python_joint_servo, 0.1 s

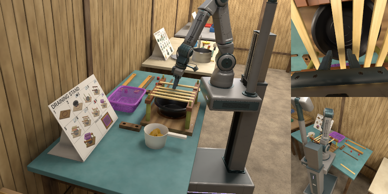R joints 6 12 35 140 -32 27 74, 375 129 188, 17 -5 -98, 30 95 0, 38. Torso joints 533. Base. Camera 552 1534 771, 0 -90 -43, -100 -2 4
arm.servo_j([0.103, 0.205, 0.612, 2.440, -0.553, 0.468, 1.288])
arm.gripper.move(0.038)
torso.move(0.533)
base.move(0.000, 0.000, 0.000)

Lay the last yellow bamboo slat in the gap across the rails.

arm.servo_j([0.299, 0.146, 0.624, 2.415, -0.338, 0.496, 1.046])
